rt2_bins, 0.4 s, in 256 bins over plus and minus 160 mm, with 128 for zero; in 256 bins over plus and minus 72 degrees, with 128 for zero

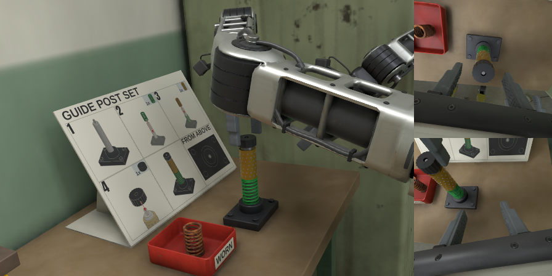R 461 -106 147, 63 32 -71, 45 -89 0, 58. L 522 15 185, 0 0 -100, 9 -100 0, 70. Camera 6 659 454, 66 -68 -31, -74 -67 -9

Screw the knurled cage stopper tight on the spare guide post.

0 128 128 128 128 128 128 120 99 141 173 128 128 128 94
